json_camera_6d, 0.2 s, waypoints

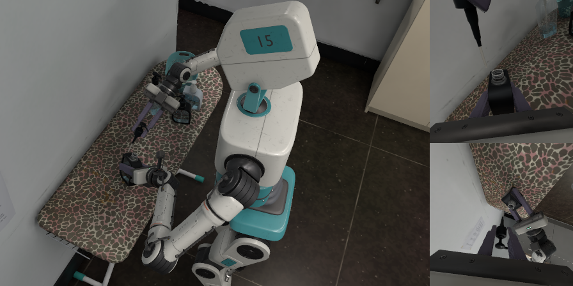R -271 -42 1603, -56 82 -4, 83 56 1, 29. L -330 87 1710, -66 -18 73, 75 -11 65, 45. Base. Camera 2207, 10 -62 -78
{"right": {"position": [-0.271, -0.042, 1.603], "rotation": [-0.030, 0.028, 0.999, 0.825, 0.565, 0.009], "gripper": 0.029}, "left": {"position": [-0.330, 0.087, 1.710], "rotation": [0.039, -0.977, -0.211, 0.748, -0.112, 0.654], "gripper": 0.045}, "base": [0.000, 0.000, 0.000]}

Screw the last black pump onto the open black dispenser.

{"right": {"position": [-0.255, -0.061, 1.608], "rotation": [0.142, 0.162, 0.977, 0.830, 0.518, -0.207], "gripper": 0.000}, "left": {"position": [-0.328, 0.083, 1.713], "rotation": [0.042, -0.977, -0.210, 0.748, -0.108, 0.654], "gripper": 0.035}, "base": [0.000, 0.000, 0.000]}
